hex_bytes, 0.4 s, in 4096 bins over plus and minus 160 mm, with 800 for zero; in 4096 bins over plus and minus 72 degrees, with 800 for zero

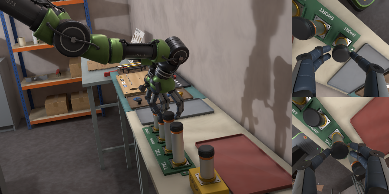R 36 445 1061, 11 99 -6, 91 -13 -40, 47, tips 0 -32 145, 12 32 147, -12 31 146. L -2 496 1255, 3 100 -3, -66 4 75, 47, tips 0 33 145, 12 -32 147, -12 -32 147. Base. Camera 1439, -3 33 94, 99 10 0

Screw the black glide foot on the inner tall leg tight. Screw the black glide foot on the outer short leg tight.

7FF8148067F88A729FA118008008008008008008008008007FD7F380B8017D32999EC800800800800800800800800800800800800
